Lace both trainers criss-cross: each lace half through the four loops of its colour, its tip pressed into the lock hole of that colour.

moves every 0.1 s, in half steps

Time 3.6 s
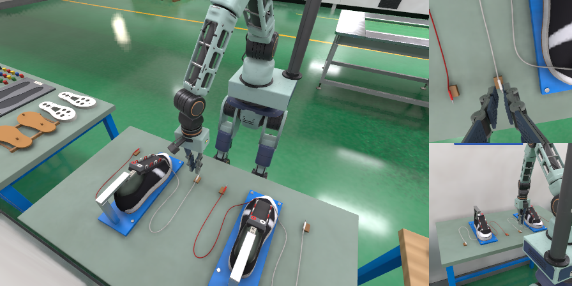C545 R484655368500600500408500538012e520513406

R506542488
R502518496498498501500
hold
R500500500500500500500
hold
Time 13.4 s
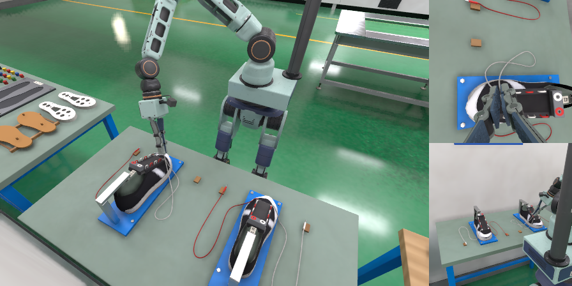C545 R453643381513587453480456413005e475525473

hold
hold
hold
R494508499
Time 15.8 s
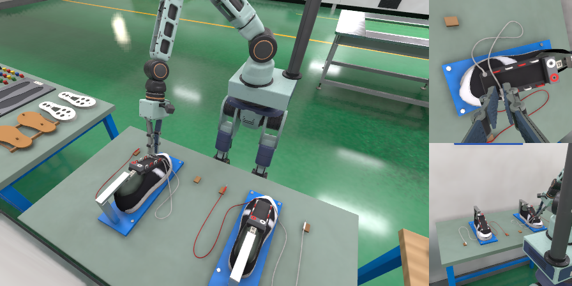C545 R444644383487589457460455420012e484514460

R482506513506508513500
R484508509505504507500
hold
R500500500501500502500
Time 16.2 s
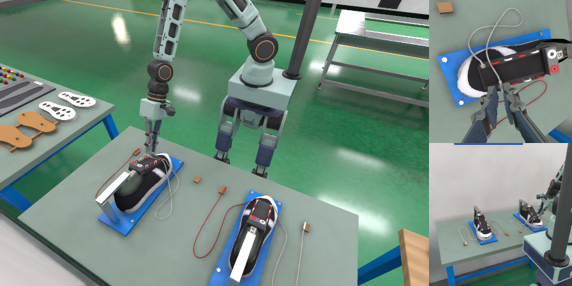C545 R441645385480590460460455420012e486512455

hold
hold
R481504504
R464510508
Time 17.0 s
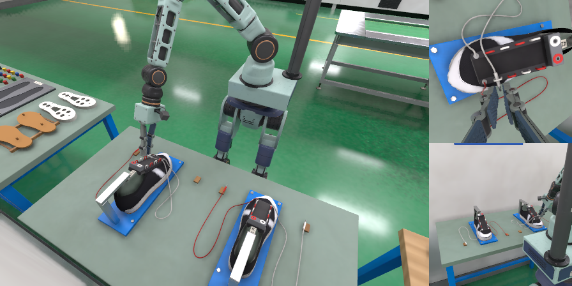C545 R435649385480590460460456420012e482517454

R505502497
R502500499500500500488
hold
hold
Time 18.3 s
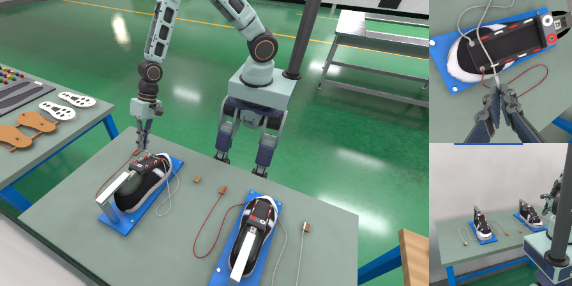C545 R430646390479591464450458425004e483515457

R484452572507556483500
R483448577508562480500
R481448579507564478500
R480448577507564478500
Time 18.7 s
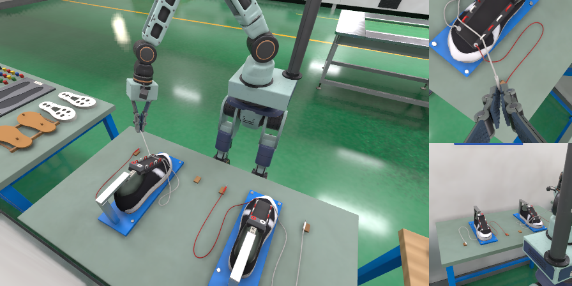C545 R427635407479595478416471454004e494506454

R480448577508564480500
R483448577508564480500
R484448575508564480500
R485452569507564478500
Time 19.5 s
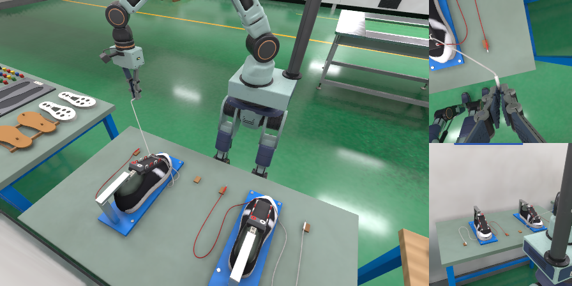C545 R422616432498600495412501547004e498504452

R507514468488564489500
R513528445483564490500
R517536430480564492500
R517538423481564494500
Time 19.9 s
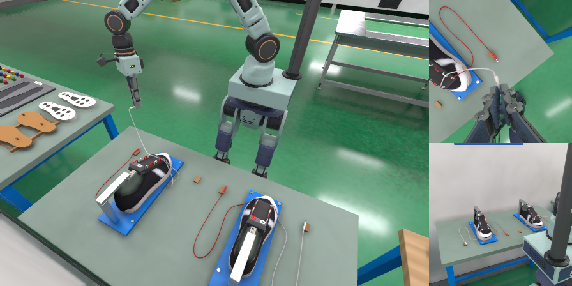C545 R424622421501599483445515582004e496506449

R519540421479564495500
R517542420478564493500
R517540420478564493500
R519540421479562495500
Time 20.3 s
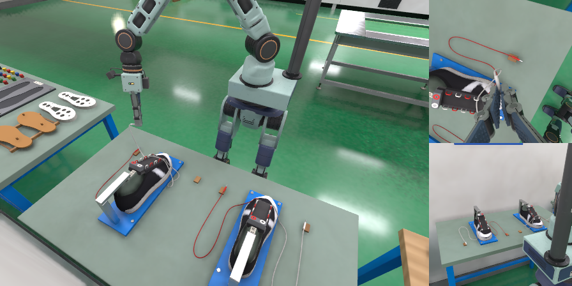C545 R428631403494595469490530595004e495507444

R521540422479562495500
R527536430482554495500
R536534439488542496500
R546528446491530497500
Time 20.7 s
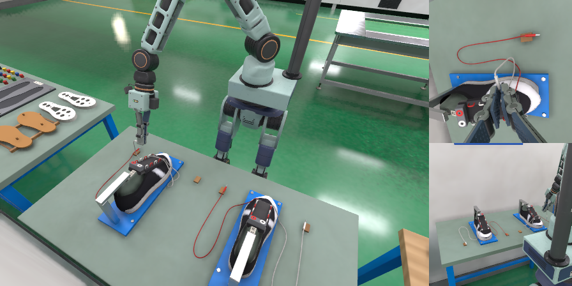C545 R434639387483591462529542586004e495508440

R548524457493520497500
R540518470496512498500
R527512479497506499500
R515506490
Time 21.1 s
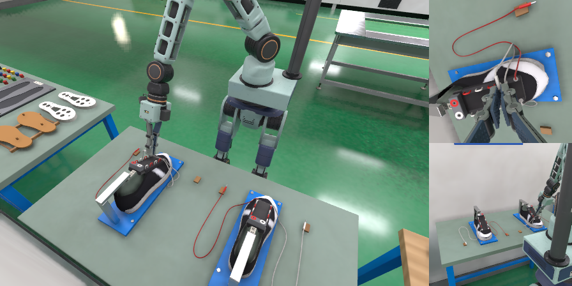C545 R443644380480590461539544581004e495509439

hold
hold
R499498498500500500500
hold
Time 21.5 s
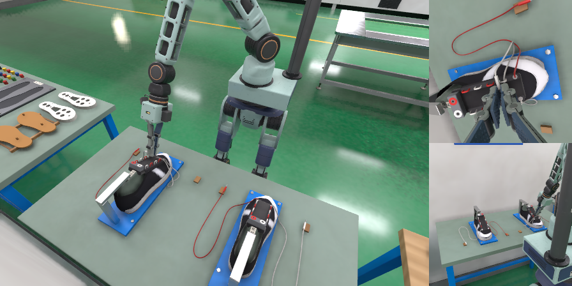C545 R443644379480589460540545580004e495509439

R500500500
hold
hold
hold
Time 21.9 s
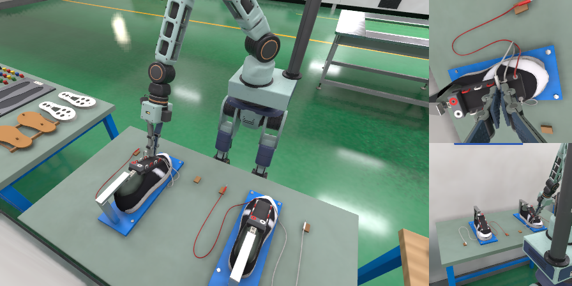C545 R443644379479589460540545580004e495509439

R499506491
R497514485
R498516487
R497512492
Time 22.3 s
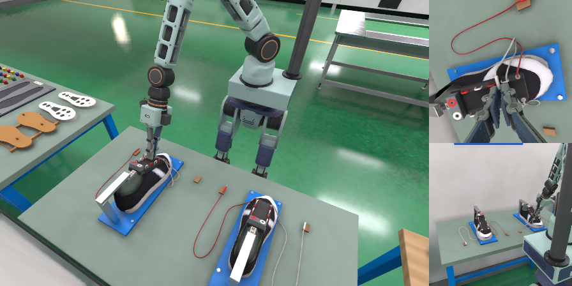C545 R443646377480590460540544580004e493511438

hold
R499502498500500500510
R500500500500500500506
hold
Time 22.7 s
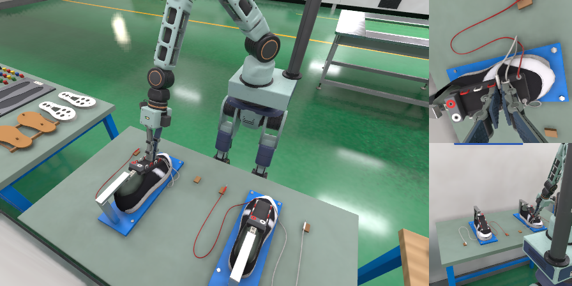C545 R443647377480590460539545580012e492511437

hold
R501498502
R503490505
R504482509
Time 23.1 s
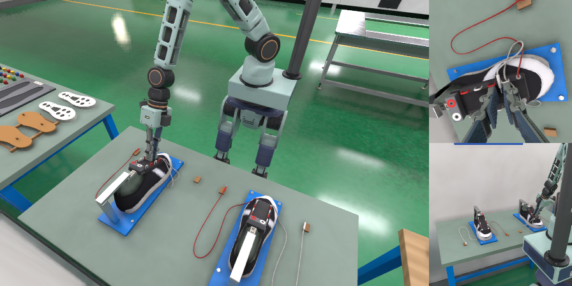C545 R443646377480589460540545580012e493510438

R502478510
R498480511
R481486515
R468496517
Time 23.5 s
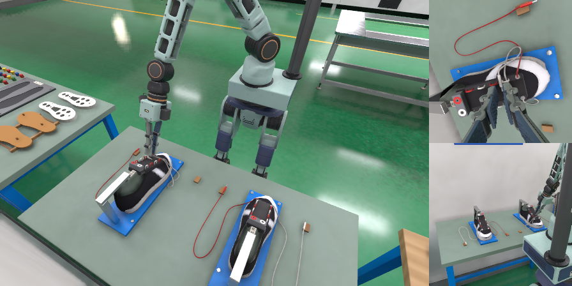C545 R442642380479589460539545580012e496508439

R463504516
R469506512
R480502506
hold
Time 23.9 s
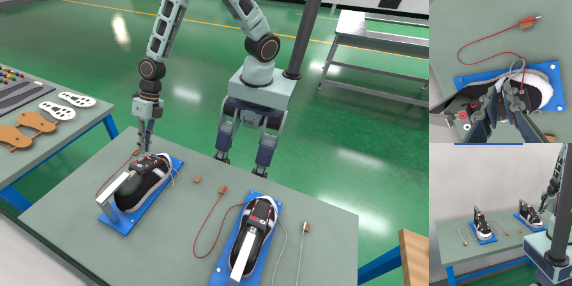C545 R435642383480590460540544580012e494510439

hold
hold
R499510498
R496518498
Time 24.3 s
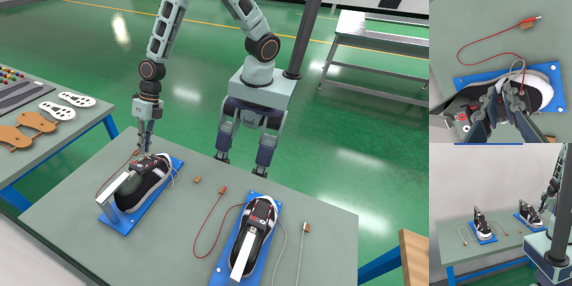C545 R435644382480590460539544580012e493510439

R494522495
R495520493
R502514492
R505504494
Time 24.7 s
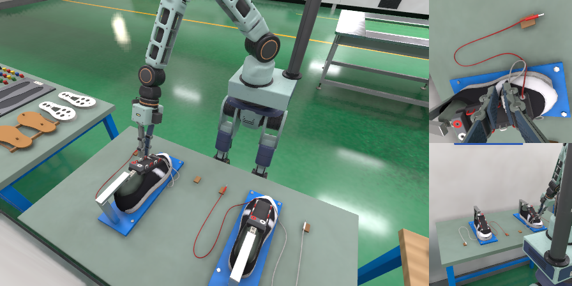C545 R434647381480590460540545580012e490513438

R505500497
hold
hold
R502500499499500498488
hold
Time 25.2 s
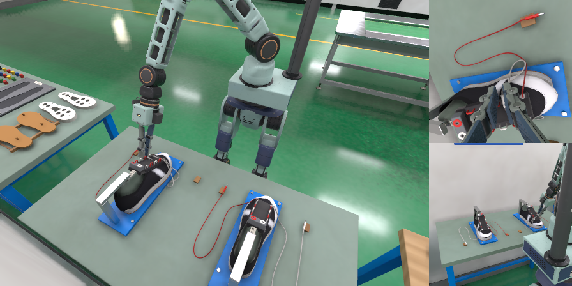C545 R435647381479589460540545580012e490513438

R502500499500500500500
hold
R502500499
hold
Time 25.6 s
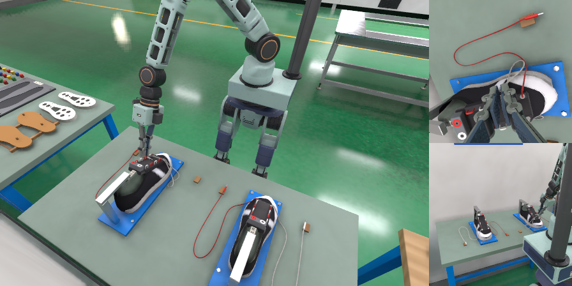C545 R435647381479590461540545580005e490513438

R504492502
R507478507500502500500
R511472509502508503500
R514480503507520510500
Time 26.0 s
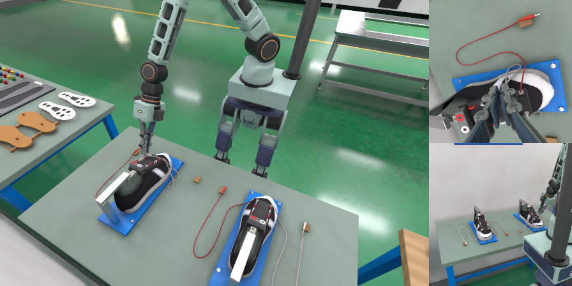C545 R436644382478589461541545579005e494510439

R515490494512528514500
R516498491513530515500
R515500490513530515500
R512502492510526515500
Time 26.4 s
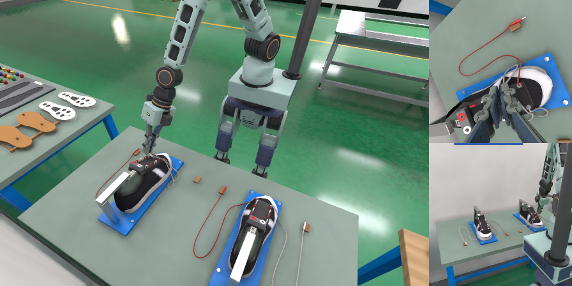C545 R440643380462589475553543573005e508507423

R509498492508520512500
hold
R501498497501502502500
hold
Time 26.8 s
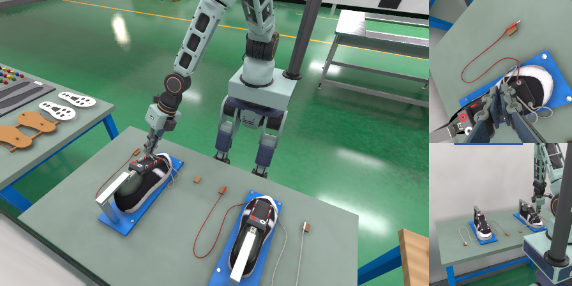C545 R441642379455588482558544569005e518509412

hold
hold
hold
R504506492501496502500
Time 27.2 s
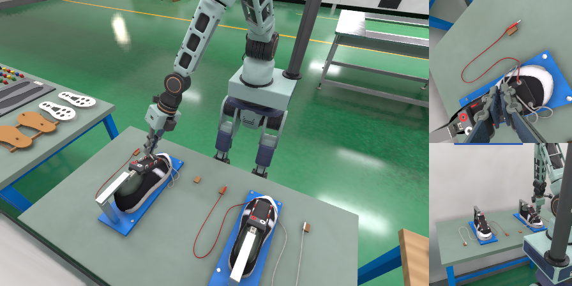C545 R441642379455588482558544569005e518509412

R509510484502492503500
R510508483501490504500
R511504485501486504500
R511502485500482500500
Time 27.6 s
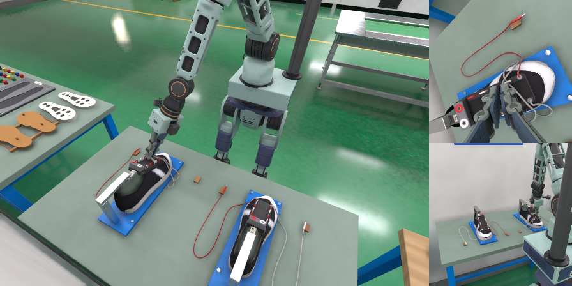C545 R443644376454586480551545574005e514509416

R513504484497480495500
R513506484495480493500
R510504486495482493500
R506502491497488495500
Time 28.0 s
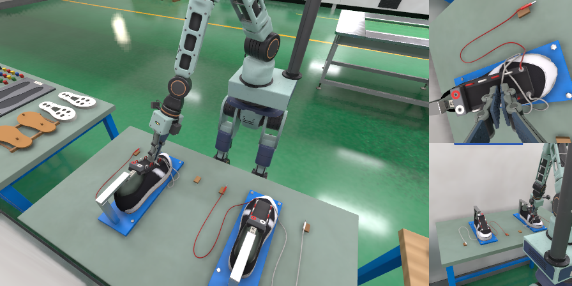C545 R445645373459587473542544579005e505509423

R501500497499496498510
R500500500500500500506
hold
hold
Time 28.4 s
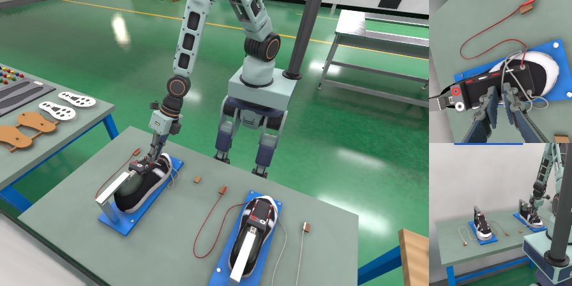C545 R446645372461587471540545580012e504509425

R499498503499500498500
R501490504497496495500
R503482508494494492500
R504478509493492486500
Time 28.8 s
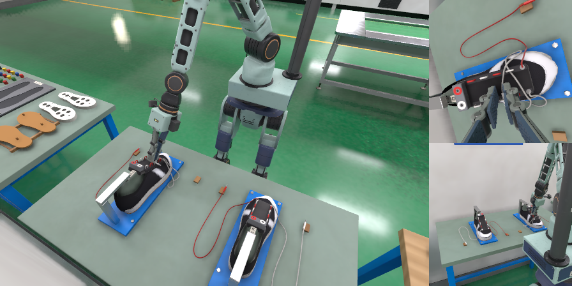C545 R446643374465588468540545580012e503507429

R509480506492490481500
R514490495490490482500
R521502485493492486500
R515504487
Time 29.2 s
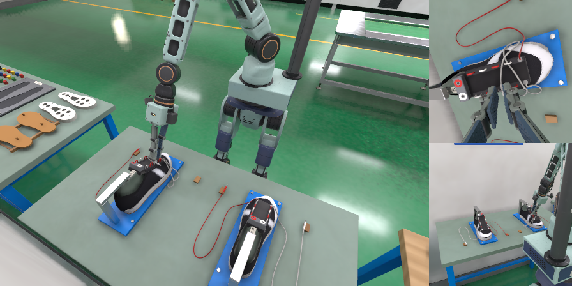C545 R449641373478589461540545580012e499507437

hold
R500500500499500498500
hold
R500500500
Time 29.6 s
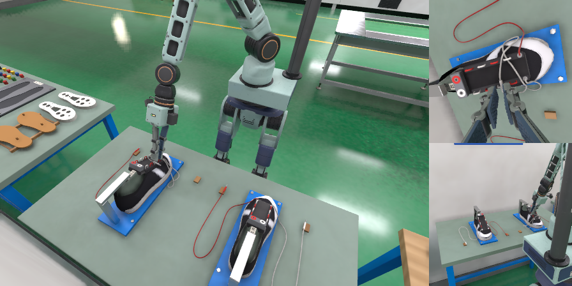C545 R450641372480589460540545580012e498507437

R503500498
R516508491
R527516483
R519522482
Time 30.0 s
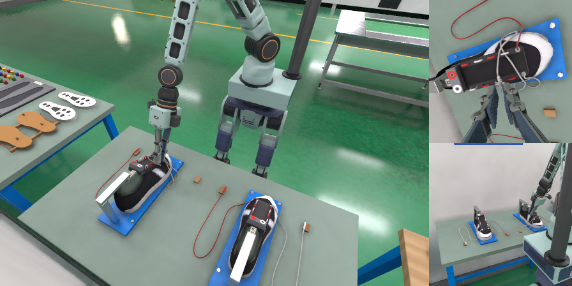C545 R453643370480589460540545580012e498507436

R504526485
R494518495
R491506501
R494500502
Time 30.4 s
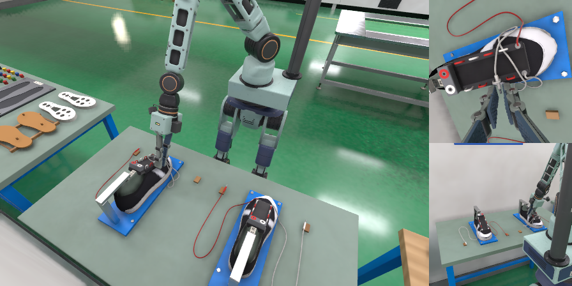C545 R453646369480589460540545580012e495510435

R496500501500500500488
hold
hold
hold
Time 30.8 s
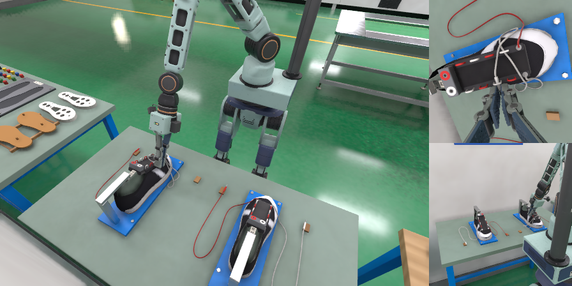C545 R452646369480589460540545580005e495510435

hold
hold
R503500501
R515498494
